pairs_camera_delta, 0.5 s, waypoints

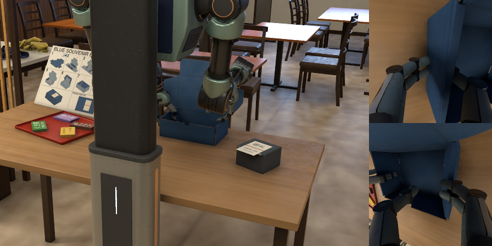R 124 -33 1946, -40 75 52, 83 54 -14, 39, tips 0 -31 146, 12 26 146, -12 24 145. L -72 5 2048, 28 92 28, 88 -13 -46, 17, tips 0 26 144, 12 -8 144, -12 -8 144. Base. Camera 715, 3 -94 -33

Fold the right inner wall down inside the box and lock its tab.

R: position x=+1 y=+10 z=+2 rotation rx=-0.3 ry=-0.2 rz=+0.4 grip=+20 thumb thumb_x=+0 thumb_y=+0 thumb_z=+0 index index_x=+0 index_y=+17 index_z=+2 middle middle_x=+0 middle_y=+25 middle_z=+3 | L: position x=-1 y=+7 z=+2 rotation rx=-0.4 ry=-0.2 rz=+0.5 grip=-14 thumb thumb_x=+0 thumb_y=-27 thumb_z=-10 index index_x=+0 index_y=+16 index_z=-7 middle middle_x=+0 middle_y=+17 middle_z=-9 | base forward=+0 left=+1 turn_left=+0.0
